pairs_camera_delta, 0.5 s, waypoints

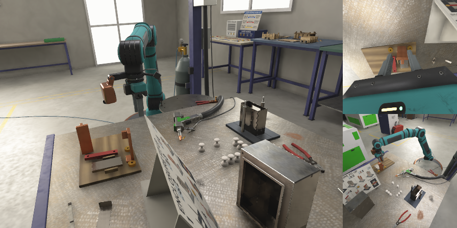R -126 -12 893, 6 91 40, 43 34 -84, 40. Camera 562, -5 -91 -40

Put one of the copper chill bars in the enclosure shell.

position x=-66 y=+51 z=-4 rotation rx=+0.6 ry=+10.6 rz=+4.9
